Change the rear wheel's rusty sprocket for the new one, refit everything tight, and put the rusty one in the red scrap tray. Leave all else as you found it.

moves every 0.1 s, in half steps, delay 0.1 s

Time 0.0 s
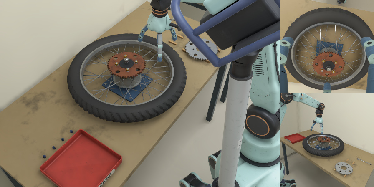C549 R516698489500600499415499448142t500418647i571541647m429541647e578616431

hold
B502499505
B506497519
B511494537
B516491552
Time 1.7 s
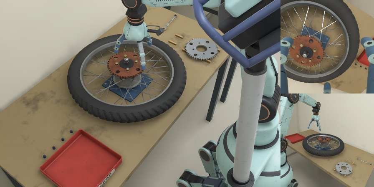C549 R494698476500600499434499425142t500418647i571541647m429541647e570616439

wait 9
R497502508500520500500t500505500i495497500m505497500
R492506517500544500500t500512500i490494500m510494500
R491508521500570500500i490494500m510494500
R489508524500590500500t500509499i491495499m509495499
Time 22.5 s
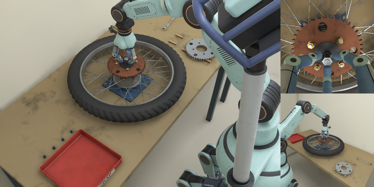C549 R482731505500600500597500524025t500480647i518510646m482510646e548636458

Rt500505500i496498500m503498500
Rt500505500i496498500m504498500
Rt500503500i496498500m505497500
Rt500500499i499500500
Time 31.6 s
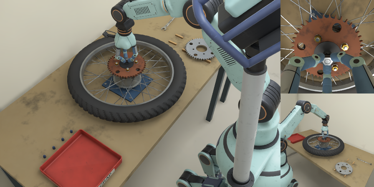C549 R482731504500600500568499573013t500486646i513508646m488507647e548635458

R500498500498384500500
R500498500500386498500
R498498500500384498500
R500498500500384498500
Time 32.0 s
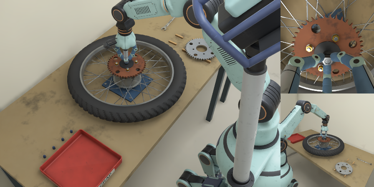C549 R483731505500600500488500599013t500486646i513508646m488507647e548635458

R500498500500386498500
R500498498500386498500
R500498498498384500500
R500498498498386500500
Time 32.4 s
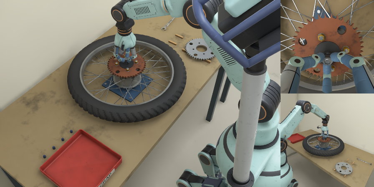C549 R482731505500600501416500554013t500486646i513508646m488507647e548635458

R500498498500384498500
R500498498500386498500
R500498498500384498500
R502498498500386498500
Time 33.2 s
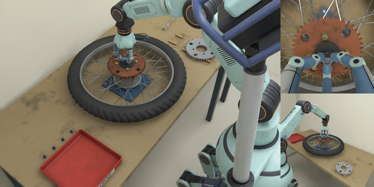C549 R482731505500600500461501408013t500486646i513508646m487506647e548636458

R502498500500384498500
R502498500500384498500
R502498500500394498500
R502498500500434498500
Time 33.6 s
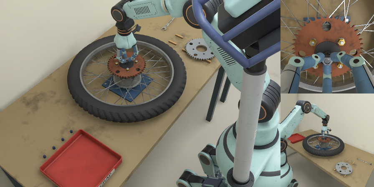C549 R482731505500600500546500411013t500485646i513507646m488507646e548635458

R502498500500476500500
hold
hold
Rt500512494i486492492m516492491
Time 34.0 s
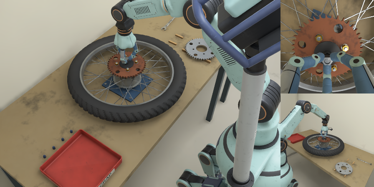C549 R482731504500600500570500428014t500485646i514507646m488507646e548635458

R502496500t500504498i495497497m505497497
Rt500499500i501500500m499500500
R502496500500508500500t500497500i503502500m498502500
R500498500500548500500t500496500i504502500m496503500
R500500500500592500500t500494499i505504500m494504499
R500502500500610500500t500495500i503502501m495503500
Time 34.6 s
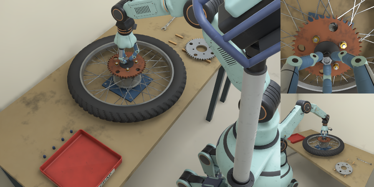C549 R482730504500600500549500413021t500481646i517509646m484509647e548635458

R500502500500614502500t500498500
R500500500500616502500i501501500
R500498500500616500500
R500500500500614500500
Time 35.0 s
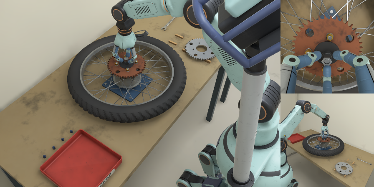C549 R483731504500600500465500406029t500478646i519511646m481511647e549635458

R500500500500614502500
R500500500500614502500
R500500500500616500500
R500500500500616500500
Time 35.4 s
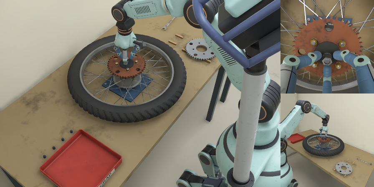C549 R483731504500600500406500466029t500478646i520511646m480511647e549635458

R500500500500616502500
R500500500500614502500
R500500500500616500500
R500500500500614500500
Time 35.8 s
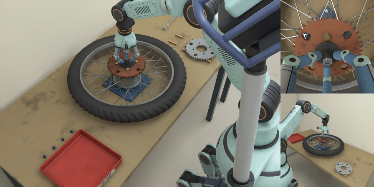C549 R483731504500600500414500551029t500478646i520511646m480511647e549635458

R500500500500614502500
R500498500500614502500
R500498500500614502500
R500500500500614500500
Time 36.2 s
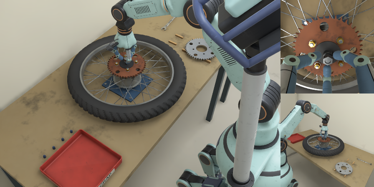C549 R482730504500600500483500599029t500478646i520511646m480511647e548635458

R500500500500614500500
R500500500502614502500
R500500500502614502500
R500500500500616502500
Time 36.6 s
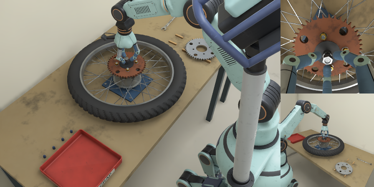C549 R483730504500600500565500576029t500478646i520511646m480511647e548635458

R500500500500606502500
R500500500500566500500
R500500500500522500500
R500500500500504500500
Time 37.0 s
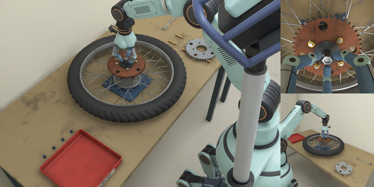C549 R483730504500600500597500525029t500478646i520511646m480511647e548635458

hold
hold
Rt500504500i497498500m504498500
hold
Rt500504500i497498500m505497500
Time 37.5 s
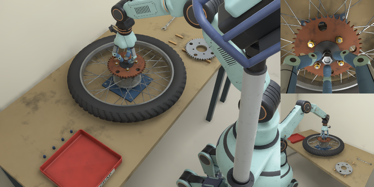C549 R483730504500600500597500524026t500480646i519511646m482510647e549635458

Rt500504500i496498500m505497500
Rt500504500m505497500
Rt500504500i496498500m505497500
Rt500499500i496498500m501500500
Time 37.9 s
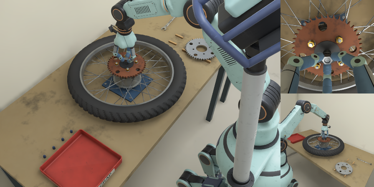C549 R482730504500600500597500524017t500483647i515509646m487508647e548635458

Rt500506497i493496496m508496495
Rt500512494i486492492m515491490
hold
R500498500500492500500m514492492
R500498500500452500500
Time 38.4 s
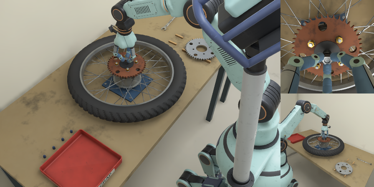C549 R483730504500600500597500524014t500485646i514508646m488507646e548635458

R500498500500410500500
R500498500500392498500t500512494i487492492m515491491
R498498500500386498500t500513494i485490491m517490490
R498498500500386498500t500515493i483489489m519489488
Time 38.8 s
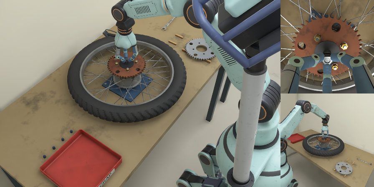C549 R483730505500600500569500572014t500485646i513508646m488507646e548635458

R500498500500388500500t500515492i482488488m520488487
R500500500498388500500
R500498500500386498500
R500498500500384498500
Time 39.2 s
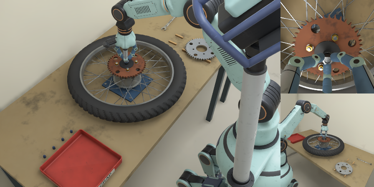C549 R483730505500600500490500600013t500486646i513508646m488507646e549635458

R500498498500386498500
R500498498500386498500
R500498498500388498500
R500498498498388498500
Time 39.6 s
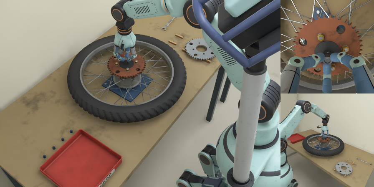C549 R482730505500600501418500557013t500486646i513508646m488507646e548635458

R500498498498386498500
R500498498500386500500
R502498498500388500500
R502498498500388498500i484488489m521489487
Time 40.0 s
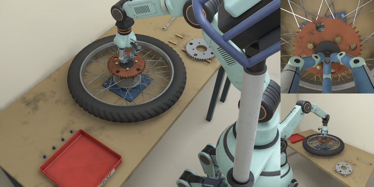C549 R482730505500600500403500474013t500485646i512508646m488507646e548635458

R500498500500386498500
R502498500500384498500
R502500500500386498500
R502500500500386498500
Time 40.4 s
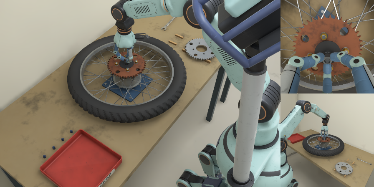C549 R482730505500600500456500410013t500485646i513508646m488507646e548635458

R502500500500394498500
R502498500500436500500
R502496500500476500500
R500494500
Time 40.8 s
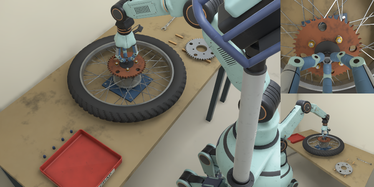C549 R482730505500600500525500403013t500485646i513507646m488507646e548635458

R500490500
R502486500t500512494i485490491m516490490
R502484500t500510495i488492493m513491492
R500486500
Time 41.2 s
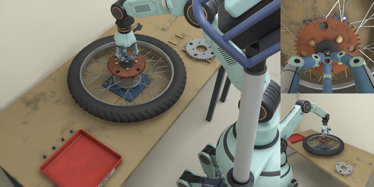C549 R482728505500600500527500404013t500485646i513507646m489507646e549635458

R498492500
hold
R500500500
hold
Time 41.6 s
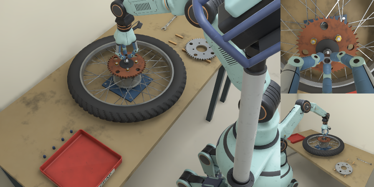C549 R482726505500600500527500404014t500484646i514507646m488507646e549634457

hold
R519478504500502500500t500509496i491494495m511493494
R541460509500508500500t500508497i492495496m509494495
R573472515500518500500t500507497i493495496m508495495
R598494521500528500500t500506497i494496497m507495496
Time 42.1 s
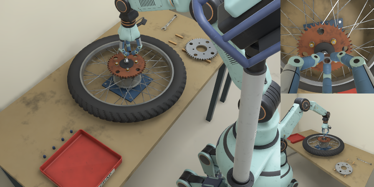C549 R488721506500600501522501403014t500484647i514507646m488507646e553631456

R610504524500534500500i495496497m506496496
R614508523500538500500i494496497m507495496
R614510523500540498500t500507497m508495496
R614510523500540498500i493495496
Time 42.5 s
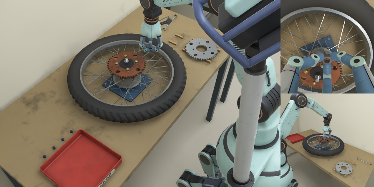C549 R513722511499600500495500400015t500484646i514507646m488507646e565623454

R612510524500542498500
R612512524500544500500
R610522524500544500500i493496497
R606536522500544498500t500506498i495497498m506496497
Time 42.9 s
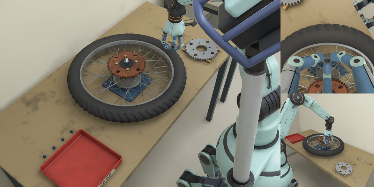C549 R538725517499600500464500407015t500484646i514507646m488507646e575618452

R598554521500542498500t500506497i494496497m507495496
R589570519500542498500t500507497
R585578517500540498500
R583580517502540498500i493496496
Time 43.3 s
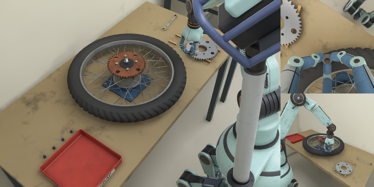C549 R559738521500600500435499424015t500484646i514508646m488507646e579619457

R577576516502540500500
R573572515502538500500
R562566514500530500500
R550560512500522498500
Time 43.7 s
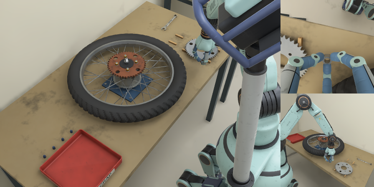C549 R575754525500600500416500446015t500484646i514508646m488507646e581624468

R535554507502514498500
R521548503502508500500
R508538501
R502526500
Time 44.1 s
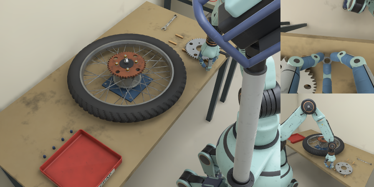C549 R582766527500600500411500454015t500484646i514508646m488507646e583631477

R500512500
hold
hold
Rt500503499i497498499m503497499
Rt500499500i499500500m500499500
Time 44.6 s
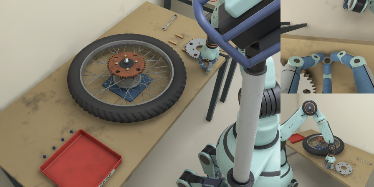C549 R582768527500600501411500454014t500484646i514508646m488507646e583632479

Rt500498500i502501500m498501500
Rt500496500i504502500m496502500
Rt500490500i509505500m489506500
Rt500489500i510506500m488507500
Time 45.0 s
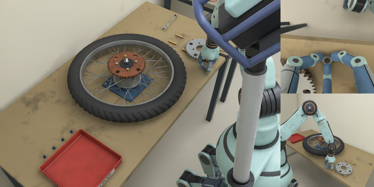C549 R582768527500600501411500454018t500483646i515509646m487508646e583632479

Rt500489501i511507501m488507501
Rt500492501i509506501m491506501
R498488498t500495501i505503501m495503501
R496462499t500503500i497498500m504498500
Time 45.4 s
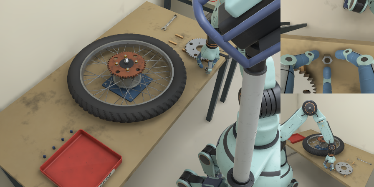C549 R582768527500600501411500454040t500472646i525514645m476514646e583632479

R492432499t500509498i489494498m511494497
R487410496500504500500
R483398494498510500500t500500501i501501501m499500501
R481392496498512500500i504502502
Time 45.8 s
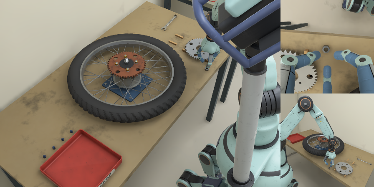C549 R580754526500600501411500455028t500477645i519511645m482511644e583625470

R471394496500510500500
R459400491500508498500
R438422486t500499500
R411452481498496500500
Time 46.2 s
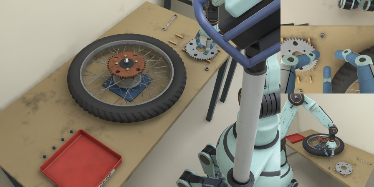C549 R574731525500600501407501462036t500474647i523513647m478513647e584617455

R394478480498492502500
R390492478500490502500
R390498476500490500500
R390500478500492500500
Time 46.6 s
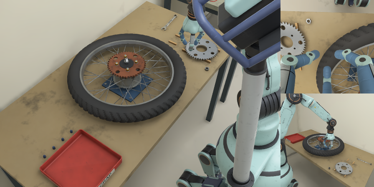C549 R553724520501600501409501458037t500473647i523513647m477513647e580616451

R388502478498494502500
R388502478498494502500
R390502476500496502500
R390500476500496502500
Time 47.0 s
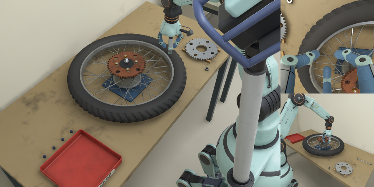C549 R528724515501600500412501453037t500473647i523513647m477513647e572619453

R392500478
R394502480
R401502481500502502500
R415500481500504502500
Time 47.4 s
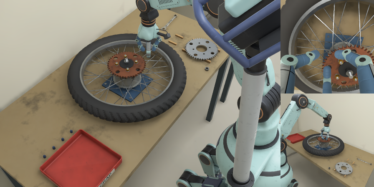C549 R504724509501600500412501452037t500473647i523513647m477513647e561625456

R427500483500504502500
R438500488500504502500
R450504490
R465506493
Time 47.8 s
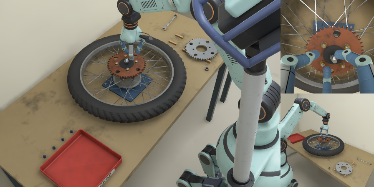C549 R488724506501600500411501454037t500473647i523513647m477513647e552632457

R479506495
hold
hold
hold
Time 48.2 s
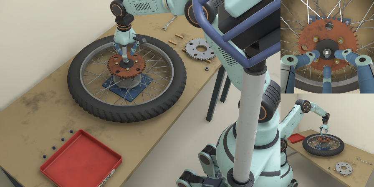C549 R482725504501600500411501454037t500473647i523513647m477513647e549634457

hold
R500514500
R498530500
R498536500
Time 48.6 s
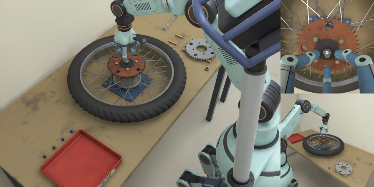C549 R482726505500600500411501454037t500473647i523513647m477513647e549634457

R500534500
R500528500
R500522500
R500512500
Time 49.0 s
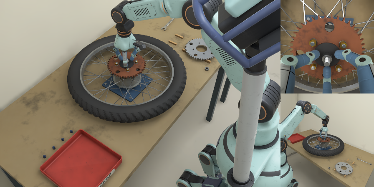C549 R482734505500600500411501455037t500473647i523513647m477513647e547636459

hold
Rm500501500
hold
Rt500506500i496498500m504498500
hold
R500504500500498500500m504498500
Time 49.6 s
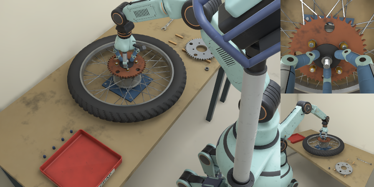C549 R482735504500600500411500455035t500474647i522513646m478513646e547637459

Rt500506500i496498500m504498500
R500504500500500500500m504498500
Rt500505500i496498500m504498500
Rt500505500i496498500m504497500
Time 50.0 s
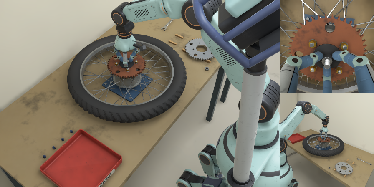C549 R482735505500600500411500454023t500482647i518510646m483510647e547637459

Rt500506500i496498500m504497500
Rt500500499i496498501m499500500
Rt500504498i497498499m504497498
Rt500509495i491494494m510494494
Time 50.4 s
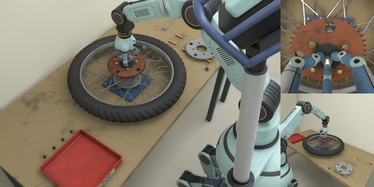C549 R482735505500600500411501454019t500483647i514509647m484509647e547637459

Rt500515493i487492492m517491491
Rt500515493i486492491m517490490
R498500500m516490491
R498496500
R498488500i486491492m515489491
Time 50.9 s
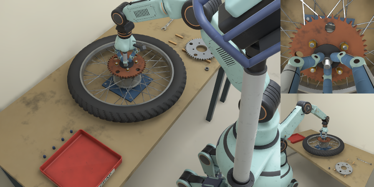C549 R482735505501600500411501454015t500485646i513508646m486509646e547637459

R500482500
R500476500
R500472500
R500470500
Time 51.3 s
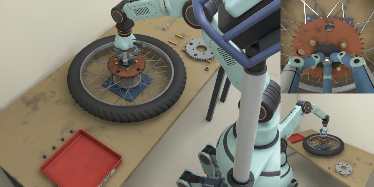C549 R482732505500600500411500454015t500485647i513508646m486509646e548636458

R500468500
R500472500
R500482500
R500492500
